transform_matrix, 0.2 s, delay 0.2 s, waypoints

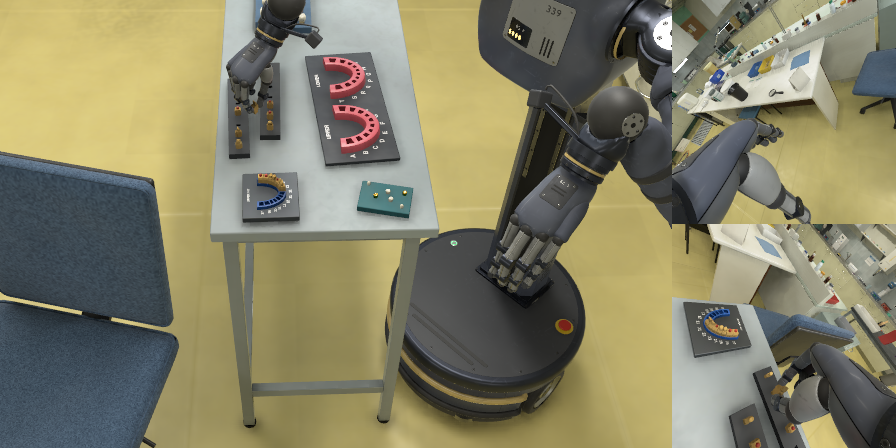R 451 -404 102, 0 0 -100, 100 0 0, 4, tips 15 32 124, 16 58 125, 7 44 69, -10 41 61, -21 40 55. L 533 298 334, 0 0 -100, -100 0 0, 96, tips 15 12 123, 21 -106 124, 4 -106 125, -13 -107 122, -28 -104 102. Base. Camera 1223 611 1178, -47 -46 -75, -73 69 3
right matrix: -0.005 1.000 0.005 0.451 1.000 0.005 -0.002 -0.404 -0.002 0.005 -1.000 0.102; gripper: 0.004; thumb: 0.015 0.032 0.124; index: 0.016 0.058 0.125; middle: 0.007 0.044 0.069; ring: -0.010 0.041 0.061; little: -0.021 0.040 0.055
left matrix: 0.001 -1.000 -0.001 0.533 -1.000 -0.001 0.000 0.298 0.000 0.001 -1.000 0.334; gripper: 0.096; thumb: 0.015 0.012 0.123; index: 0.021 -0.106 0.124; middle: 0.004 -0.106 0.125; ring: -0.013 -0.107 0.122; little: -0.028 -0.104 0.102
base: 0.000 0.000 0.000

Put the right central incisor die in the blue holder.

right matrix: -0.485 0.875 0.012 0.478 0.875 0.484 0.014 -0.346 0.006 0.018 -1.000 0.102; gripper: 0.000; thumb: 0.015 0.036 0.124; index: 0.016 0.055 0.124; little: -0.021 0.040 0.053
left matrix: 0.001 -1.000 -0.001 0.534 -1.000 -0.001 -0.001 0.297 0.001 0.001 -1.000 0.334
